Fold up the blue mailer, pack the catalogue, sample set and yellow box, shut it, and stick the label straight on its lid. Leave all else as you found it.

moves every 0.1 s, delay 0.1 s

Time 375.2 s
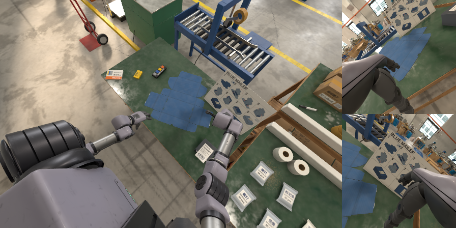C568 R580704319500600500573500568096t515488623i526605624m505606625r484606622l460602603e537631228 L453724317500600500427500432096t515512623i526395624m505394625r484394622l460398603e391636246

hold
Lt507496501i500497499m500499500
Lt537474501i501491496m500491499r500496499
Lt557443487i503475486m500478495r499486495l499495497
Lt549419467i504468477m500461483r497472485l498490493
Lt509413453i503471476m500465479r497470480l496483486
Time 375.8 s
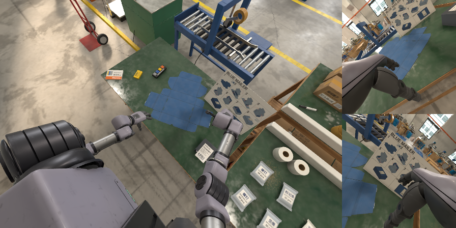C568 R580704319500600500573500568096t515488623i526605624m505606625r484606622l460602603e537631228 L453724317500600500427500432088t553487623i527385620m505383624r483388620l460397603e391636246

Lt485440464i502485485l496484484
Li500496496m500492492r499491492l498493493
Lt489492497i500502503m500499499
Lt496507507i497525519m500522515r501511509l500499498
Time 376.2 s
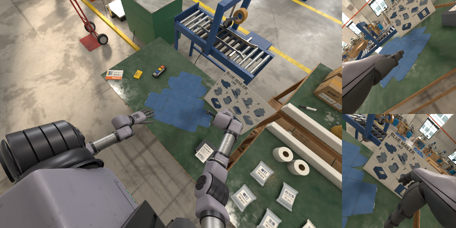C568 R580704320500600500573500568096t515488623i526605624m505606625r484606622l460602603e537631228 L453724317500600500427500432032t563401576i530360601m505348603r480358601l456381589e391636246

Lt492521512i494559528m500576519r505550521l505523513
Lt482535511i492579519m500601484r508590498l513563508
Lt469543501i494565504m500577454r507584459l516577476
Lt472535494m500532455r503547450l510551458
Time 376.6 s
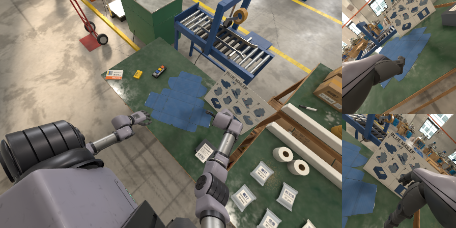C568 R580704319500600500573500568096t515488623i526605624m505606625r484606622l460602603e537631228 L453724317500600500427500432000t552419587i524415629m505425620r486413620l463411605e391636246

Lt481522493i499513497l503518467
Lt491510497
Lt497504498i500504499r500500495l500500495
Rt507504501i500503499m500501500 Lt499502499i500502499m500500499l500499496
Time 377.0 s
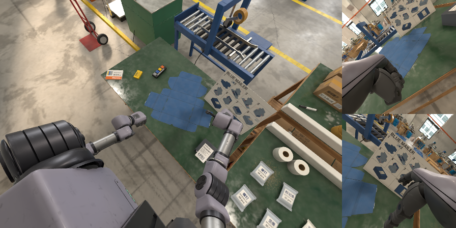C568 R580704319500600500573500568096t515488623i526605624m505606625r484606622l460602603e537631228 L453724317500600500427500432000t523454582i521451625m505457575r489460570l473463564e391636246

Rt537527501i501509496m500509499r500504499 Lt499500498
Rt557557487i503525486m500522495r499514495l499505497 Lt499500499l500500499
Rt549581466i504532477m500538483r497528485l498510493
Rt509586453i503529476m500535479r497530480l496517486 Li500498501
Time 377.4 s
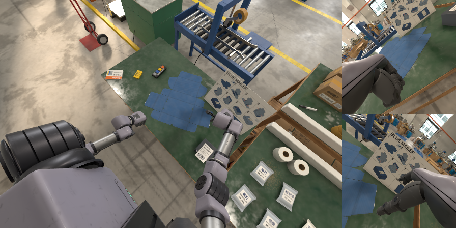C568 R580704319500600500573500568088t553513623i527615620m505617624r483612620l460603603e537631228 L453724317500600500427500432000t521456580i520455624m505457574r489460566l473462560e391636246

Rt485560465i502515485r498521484l496516484 Li500498501
Rt481529483i500504496r499509492l498507493
Rt490508497i500498503m500500499
Rt495494506i497475519m500473518r501489509l500501498
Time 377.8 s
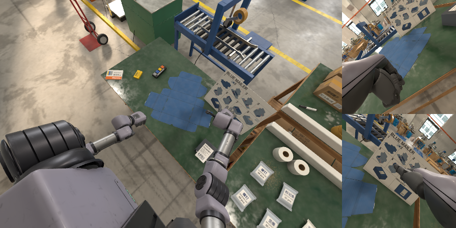C568 R580704320500600500573500568032t564599577i530640601m505652604r480642600l456619589e537631228 L453724317500600500427500432000t521456580i520453624m505457574r489460566l473462560e391636246

Rt491479512i494441528m500427519r505448520l505477513
Rt481466511i492421519m500402483r508409497l513437508
Rt470457501i494435504m500425454r507416458l516423476
Rt472465495m500468455r503454448l510449458
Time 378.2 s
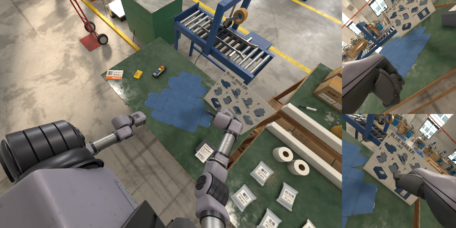C568 R580704319500600500573500568000t551582587i524584629m505576620r486585619l463589605e537631228 L453724317500600500427500432000t521456580i520453625m505457574r489460566l473462560e391636246

Rt481477495i499487497l503482467
Rt490490495m500499494
Rt496497497i500497499r500500497l500500495
Rt499498498l500501496 B500503499
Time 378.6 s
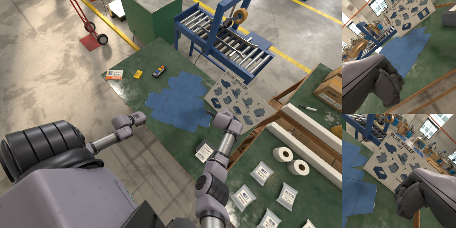C568 R580704319500600500573500568000t523546583i521550625m505544575r489539568l473537564e537631227 L453724317500600500427500432000t521456580i520453625m505457574r489460566l473462560e391636246

Rt499499499 B501511497
Rl500500499 B503522494
Ri500499500 B504534491
Ri500499500 B505543488
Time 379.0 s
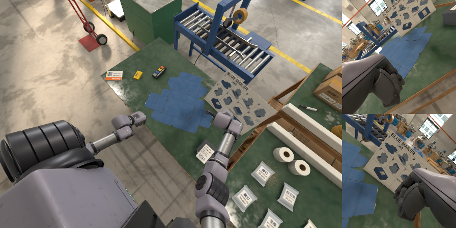C568 R580704319500600500573500568000t521544581i520547624m505543575r489540566l473538560e537631228 L453724317500600500427500432000t521456580i520453625m505457574r489460566l473462560e391636246

Ri500499500 B506551486
B508557484
B508561483
B508564482
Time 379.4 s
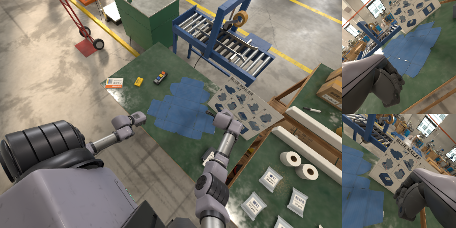C568 R580704319500600500573500568000t521544581i520547624m505543575r489540566l473538560e535631230 L453724317500600500427500432000t521456580i520453625m505457574r489460566l473462560e389636250

B508565482
B508563482
B508559483
B508555484
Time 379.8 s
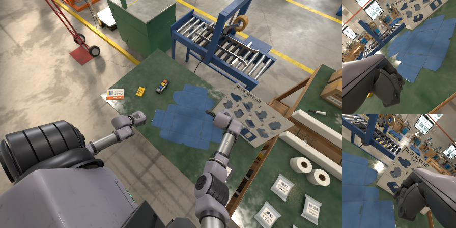C568 R580704320500600500573500568000t521544581i520547624m505543575r489540566l473538560e537631227 L453724317500600500427500432000t521456580i520453625m505457574r489460566l473462560e391636246

B506548487
B505541489
B504530492
B502519494
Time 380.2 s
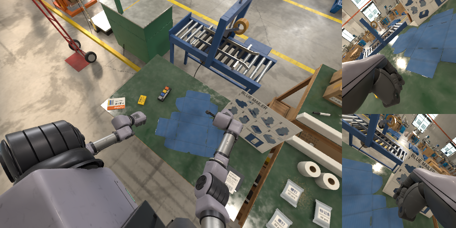C568 R580704320500600500573500568000t521544581i520547624m505543575r489540566l473538560e537631227 L453724317500600500427500432000t521456580i520453625m505457574r489460566l473462560e391636246

B501508497
hold
hold
hold
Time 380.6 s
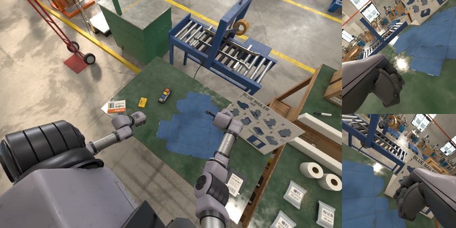C568 R580704319500600500573500568000t521544581i520547624m505543575r489540566l473538560e537631228 L453724317500600500427500432000t521456580i520453625m505457574r489460566l473462560e391636247

hold
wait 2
R501500500
R504501499502502499500
R509502498504505497500
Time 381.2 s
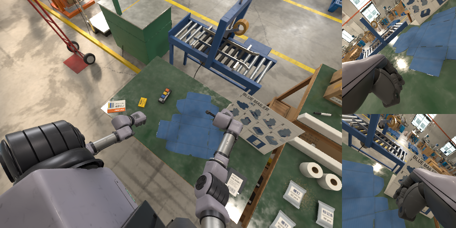C568 R580704319500600500573500568000t521544581i520547624m505543575r489540566l473538560e537631228 L453724317500600500427500432000t521456580i520453625m505457574r489460566l473462560e391636246

R514502497506506496500
R519502497509508495500
R523502495512509493500
R524501493515510492500
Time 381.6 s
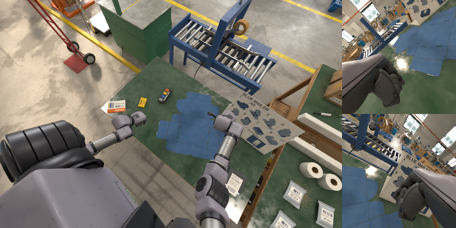C568 R587705319506599509579490561000t521544581i520547624m505543575r489540566l473538560e537633225 L453724317500600500427500432000t521456580i520453625m505457574r489460566l473462560e391636246

R524499492518509492500
R524497492521507492500
R522495491522504492500
R518488492524499491500
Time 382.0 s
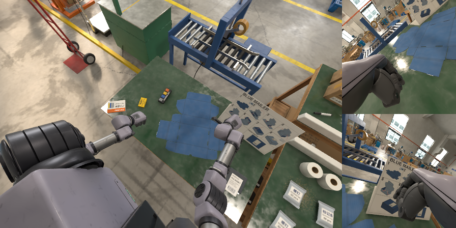C568 R598704317520592534583466544000t521544581i520547624m505543575r489540566l473538560e537638219 L453724317500600500427500432000t521456580i520453625m505457574r489460566l473462560e391636246

R512477496524492488500
R505468500522484485500
R498462502518478483500e500508483
R494458499514474481500e500507485
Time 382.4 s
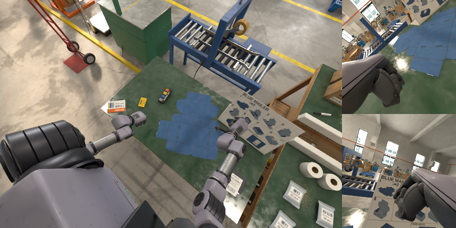C568 R604694316527571565570439537000t521544581i520547624m505543575r489540566l473538560e537643210 L453724317500600500427500432000t521456580i520453625m505457574r489460566l473462560e391636246

R490459495508471480500
R487466489502470480500
R484477482496469482500
R483489476491470485500
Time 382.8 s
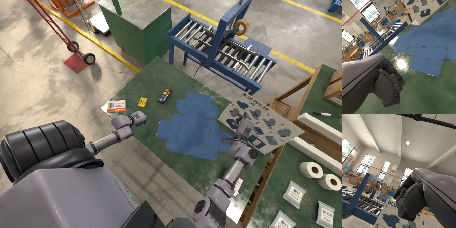C568 R599677315514555582531419549000t521544581i520547624m505543575r489540566l473538560e537646204 L453724317500600500427500432000t521456580i520453625m505457574r489460566l473462560e391636247

R486499470486474488500
R490506464481477490500
R494510459478480492500
R499510458477484493500
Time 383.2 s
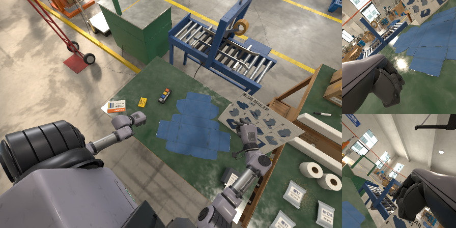C568 R592676301494571570491429570000t521544581i520547624m505543575r489540566l473538560e541647197 L453724317500600500427500432000t521456580i520453625m505457574r489460566l473462560e391636246

R502510458477488494500
R504508461479493496500
R506506463481495497500
R506504469484497498500
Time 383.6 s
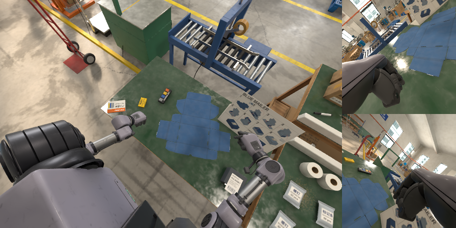C568 R592681281491591541472458586000t521544581i520547624m505543575r489540566l473538560e543648192 L453724317500600500427500432000t521456580i520453625m505457574r489460566l473462560e391636246

R505502476487498498500
R503500485492499498500
R502500492495499499500
hold
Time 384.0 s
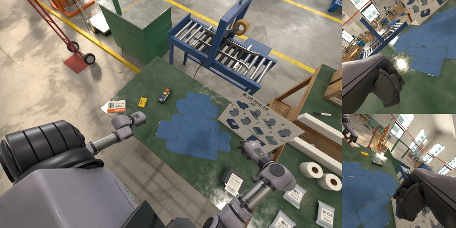C568 R594683270492597524469475592000t521544581i520547624m505543575r489540566l473538560e544648190 L453724317500600500427500432000t521456580i520453625m505457574r489460566l473462560e391636246

R501499501500500500500
hold
R500500500
L504496502500503499500
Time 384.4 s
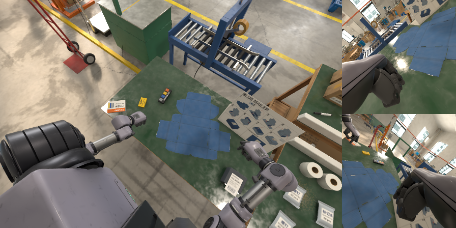C568 R595683269493597521468478592000t521544581i520547624m505543575r489540566l473538560e544648190 L453724317500600500427500432000t521456580i520453625m505457574r489460566l473462560e391636246

L517484508501510498500
L529473515501517496500
L534469518501520495500
L534468518501521495500
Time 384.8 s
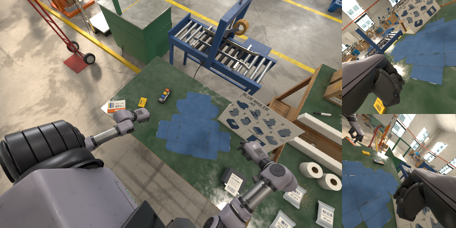C568 R595683269493597521468478592000t521544581i520547624m505543575r489540566l473538560e544648190 L462716322504600501416504446000t521456580i520453625m505457574r489460566l473462560e390636252

L534468517501521495500
L534468517501521495500
L534469517501521495500
L534469517500520494500
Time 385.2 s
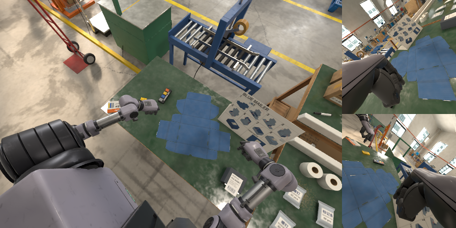C568 R595683269493597521468478592000t521544581i520547624m505543575r489540566l473538560e544648190 L477703329512599501404511475000t521456580i520453625m505457574r489460566l473462560e390635269

L534468518500520494500
L533468518501521495500
L534468518501521495500
L531472516501518495500
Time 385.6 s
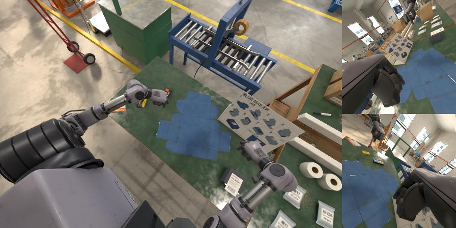C568 R595683269493597521468478592000t521544581i520547624m505543575r489540566l473538560e544648190 L492689336519598498402519506000t521456580i520453625m505457574r489460566l473462560e398635285

L517484509500510497500
hold
hold
hold
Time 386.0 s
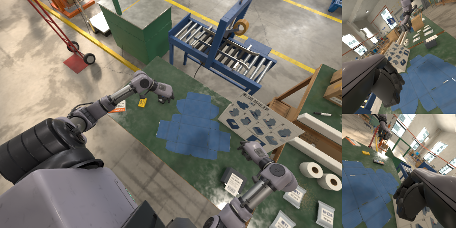C568 R595683269493597521468478592000t521544581i520547624m505543575r489540566l473538560e544648190 L498683340522597496404523519000t521456580i520453625m505457574r489460566l473462560e407636293

hold
R500503500e500503500 L500503500e500503500
R500508500e500508500 L500508500e500508500
R500512500e500513500 L500512500e500513500
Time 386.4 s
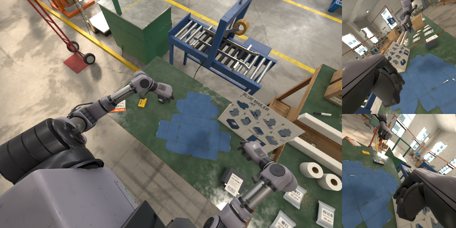C568 R595683269493597521468478592000t521544581i520547624m505543575r489540566l473538560e544647190 L498683340522597496404523518000t521456580i520453625m505457574r489460566l473462560e407635293

R500516500e500517500 L500516500e500517500
R500520500e500520500 L500520500e501520500
R500524500e500520500 L500524500e502522499
R500525500e500521500 L500525500e502523498
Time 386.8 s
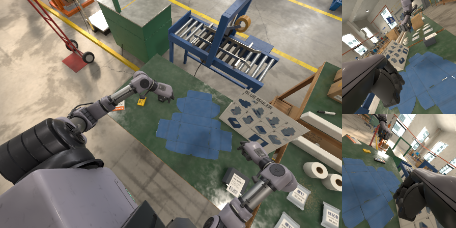C568 R595684269493597521468478592000t521544581i520547624m505543575r489540566l473538560e544647190 L498683340522597496404523518000t521456580i520453625m505457574r489460566l473462560e407635293

R500522500e500520500 L500523500e501522499
R500521500e500521500 L500521500e501521500
R500521500e500521500 L500520500e500521500
R500521500e500521500 L500520500e500520500
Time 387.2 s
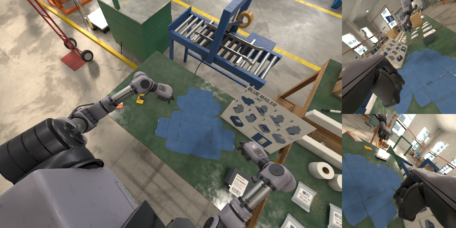C568 R595685269493597521468478592000t521544581i520547624m505543575r489540566l473538560e544647190 L498685340522597496404523518000t521456580i520453625m505457574r489460566l473462560e408635292

R499521500e500520500 L500521500e500520500
R500519500e500520500 L500520500e500520500
R500520500e500520500 L500520500e500520500
R500519500e500520500 L500519500e500520500
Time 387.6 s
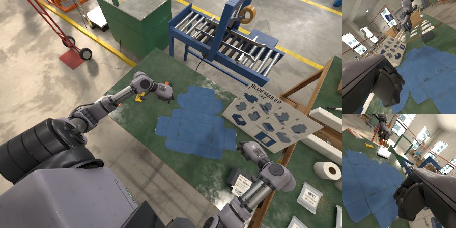C568 R595685269493597521468478592000t521544581i520547624m505543575r489540566l473538560e544648190 L498685340522597496404523518000t521456580i520453625m505457574r489460566l473462560e408637292

R500519500e500520500 L500518500e500519501
R500520500e500520500 L500520500e500520500
R500520500e500520500 L500520500e500520500
R500520500e500520500 L500520500e500520500
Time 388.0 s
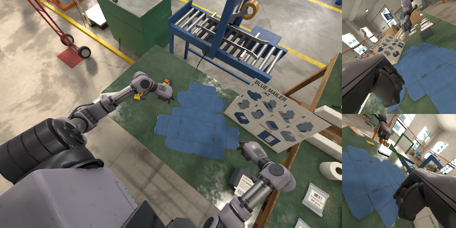C568 R595685269493597521468478592000t521544581i520547624m505543575r489540566l473538560e544647190 L498685340522597496404523518000t521456580i520453625m505457574r489460566l473462560e408635292

R500521500e500521500 L500521500e500521500
R500521500e500521500 L500521500e500521500
R500520500e500520500 L500520500e500520500
R500518500e500519500 L500518500e500519501
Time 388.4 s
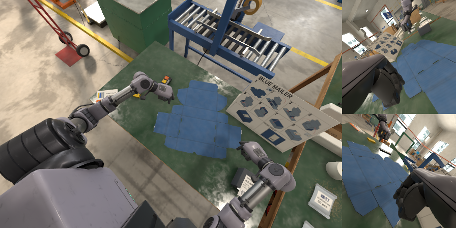C568 R595685269493597521468478592000t521544581i520547624m505543575r489540566l473538560e544647190 L498685340522597496404523518000t521456580i520453625m505457574r489460566l473462560e408635292

R500519500e500520500 L500519500e500519500
R500520500e500520500 L500520500e500520500
R500519500e500519500 L500519500e500519500
R500519500e500519500 L500519500e500519500
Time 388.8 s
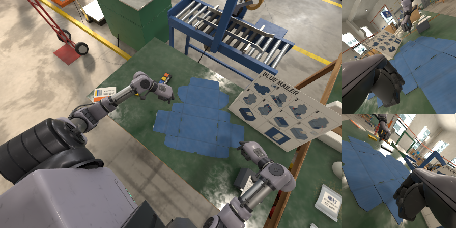C568 R595685269493597521468478592000t521544581i520547624m505543575r489540566l473538560e544647190 L498685340522597496404523518000t521456580i520453625m505457574r489460566l473462560e408635292

R500519500e500520500 L500519500e500519501
R500516500e501520500 L500516500e498518502
R500511500e501517500 L500511500e497514503
R500505500e501509500 L500506500e498508502
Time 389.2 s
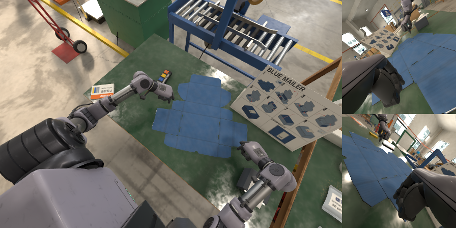C568 R595684269493597521468478592000t521544581i520547624m505543575r489540566l473538560e544647190 L499683340522597496404523518000t521456580i520453625m505457574r489460566l473462560e407635293

R500502500
hold
hold
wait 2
R500511499 L500511500
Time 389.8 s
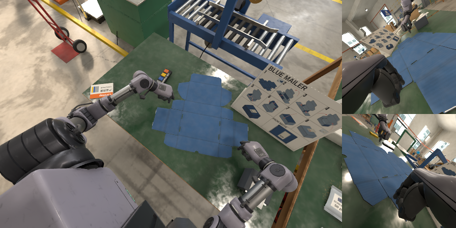C568 R595683269493597521468478592000t521544581i520547624m505543575r489540566l473538560e544648190 L498683340522597496404523518000t521456580i520453625m505457574r489460566l473462560e407636293

R500521498 L500521499
R500521497 L500521498
R500515499 L500516498
R499513501 L500513500
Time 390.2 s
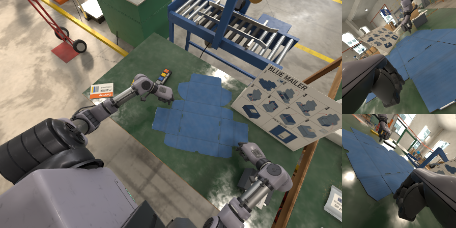C568 R595689268493597521468478592000t521544581i520547624m505543575r489540566l473538560e544648190 L499689339522597495404523518000t521456580i520453625m505457574r489460566l473462560e410638291

R499511502 L500511499
R499507501 L500507499
Ri500503501
Li500498501
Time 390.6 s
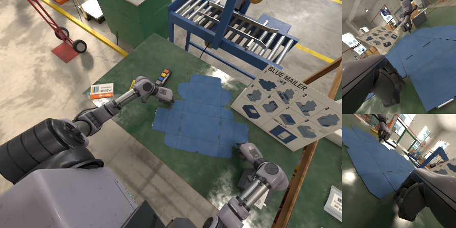C568 R594692269493597522468477592000t521544581i520544623m505543575r489540566l473538560e544648190 L499693339523597496405523518000t521456580i520455624m505457574r489460566l473462560e411640289

Li500497501
L499506499
R498506502 L501506496
R495505506 L503505492
R493505508i501507503 L504504489
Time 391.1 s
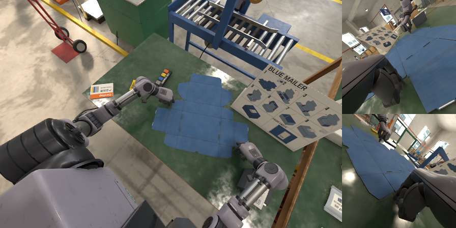C568 R594692270493597522468477592000t521543580i520542623m505543575r489540566l473538560e544648190 L500692339523597496404523518000t521456580i520457623m505457574r489460566l473462560e412640289

R493504507i501508503 L505504488
R494504504i501507503
Ri501510504 L500504496
Li500494502
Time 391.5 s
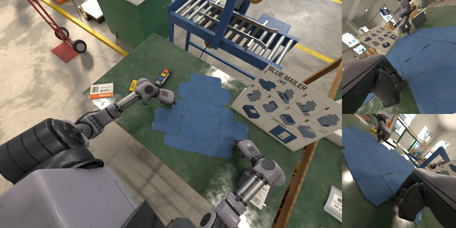C568 R592692273493597521468477592000t521544581i520542623m505543575r489540566l473538560e542648193 L501692336522597496404523519000t521456580i520456623m505457574r489460566l473462560e413642286

Ri501511504
Ri501511504 B499500500
B493503497
Ri501511503 Li501493502 B483508491
B471515485
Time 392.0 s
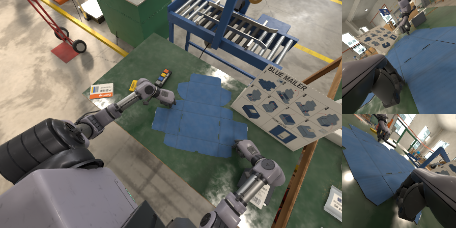C568 R592692273493597522468477592000t521544581i520546624m505543575r489540566l473538560e541648193 L502692336523597496404523519000t521456580i520456623m505457574r489460566l473462560e412642286

Li501493502 B460521481
Li501492503 B452525477
B447528474
Li501492503 B445529473
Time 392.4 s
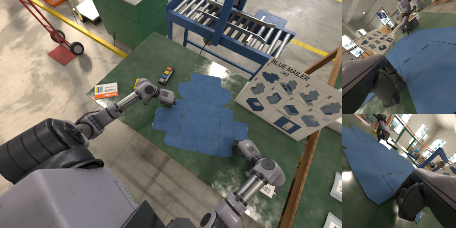C568 R593692273493597522468477592000t521544581i520547625m505543575r489540566l473538560e542648193 L502692336523597496404523518000t521456580i520455624m505457574r489460566l473462560e413642286

Li501492502 B449527475
Ri501510503 B452525477
Li501492503 B460520481
Li501488504 B470516485
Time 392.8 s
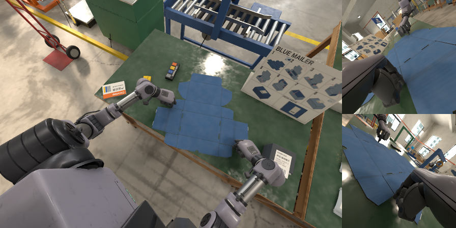C568 R593692273493597522468477592000t521544581i520547624m505543575r489540566l473538560e542648193 L502692336523597496404523518000t521456580i520452624m505457574r489460566l473462560e413642286

Li501494502 B482510490
Li501492503
hold
Li500496502
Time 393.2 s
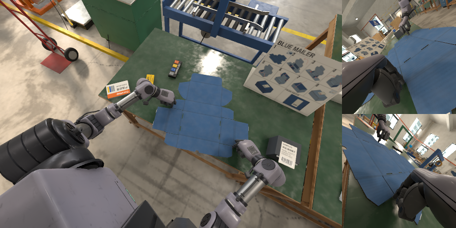C568 R593692273493597522468477592000t521544581i520547625m505543575r489540566l473538560e542648193 L501692336523597496404523518000t521456580i521452625m505457574r489460566l473462560e413642286

Li501491503
Li501493502
Li501493502
hold
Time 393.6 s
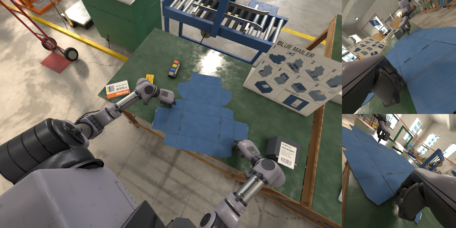C568 R592692273493597522468477592000t521544581i520547625m505543575r489540566l473538560e542648193 L501692336522597496404523518000t521456580i520454624m505457574r489460566l473462560e413642286

hold
R499501497 L501500499
R499501487 L508501499i501492503
R499502477i501507502 L518502498i501491503
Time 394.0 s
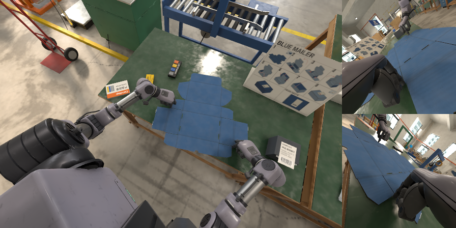C568 R592692272493597521468477592000t521544581i521550626m505543575r489540566l473538560e542648193 L502692336522597496404522518000t521456580i520455624m505457574r489460566l473462560e413642286

R499502472 L523502497
R500502471 L525502497
R498502471i500503501 L525502498i501488504
R497502471 L526502497i501487504
